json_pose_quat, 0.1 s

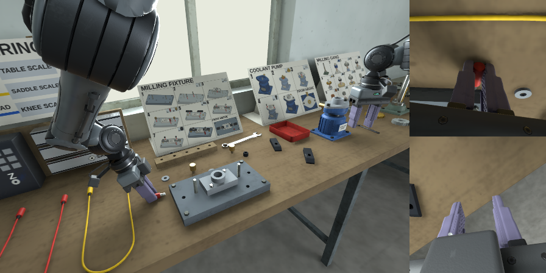R 202 -289 120, 0 1 -100, -48 -88 -1, 40. L 334 421 17, -7 -32 -95, 98 -21 0, 14. Base. Camera -128 426 414, 82 -34 -46, -42 -91 -7
{"right": {"position": [0.202, -0.289, 0.120], "rotation": [0.003, -0.968, 0.249, -0.001], "gripper": 0.040}, "left": {"position": [0.334, 0.421, 0.017], "rotation": [0.102, 0.767, 0.621, -0.128], "gripper": 0.014}, "base": [0.000, 0.000, 0.000]}

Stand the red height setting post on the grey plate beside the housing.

{"right": {"rotation": [0.004, -0.968, 0.250, -0.001]}, "left": {"gripper": 0.000}}
